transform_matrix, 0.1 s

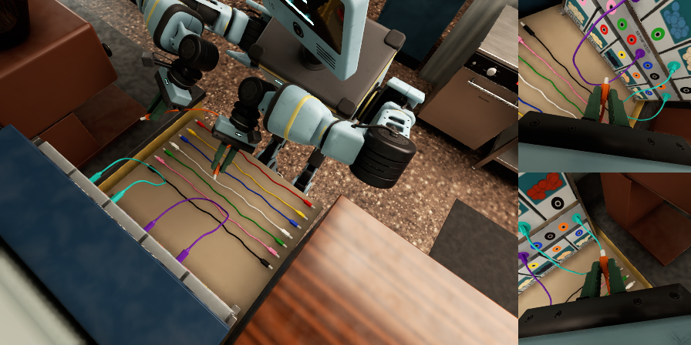R 504 -250 277, 62 -33 -71, -46 -89 0, 14. L 500 -25 241, 72 0 -70, 42 -80 43, 14. Base. Camera 734 234 899, -39 -23 -89, -61 79 7
right matrix: 0.632 -0.463 0.621 0.504 -0.329 -0.887 -0.325 -0.250 0.701 0.001 -0.713 0.277; gripper: 0.014
left matrix: 0.554 0.422 0.718 0.500 0.603 -0.797 0.003 -0.025 0.574 0.432 -0.696 0.241; gripper: 0.014
base: 0.000 0.000 0.000

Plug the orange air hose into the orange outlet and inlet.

right matrix: 0.670 -0.327 0.666 0.547 -0.231 -0.945 -0.232 -0.244 0.706 0.002 -0.709 0.284; gripper: 0.000
left matrix: 0.609 0.278 0.743 0.529 0.546 -0.826 -0.139 -0.071 0.575 0.490 -0.655 0.234; gripper: 0.000
